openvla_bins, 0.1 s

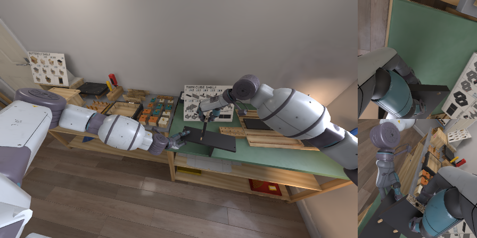R 150 -1 649, 5 57 82, -96 -19 19, 9, tips 22 41 153, 29 72 155, 6 71 154. L 55 104 789, 80 -42 43, 0 -71 -70, 10, tips 21 -37 155, 30 -67 154, 6 -68 153. Base. Camera 753, 0 -71 -71

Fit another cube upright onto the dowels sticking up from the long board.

127 130 131 128 128 128 0 128 128 128 128 128 128 128 128 128 128 128 128 128 128 128 0 128 128 128 128 128 128 128 128 128 128 128 128
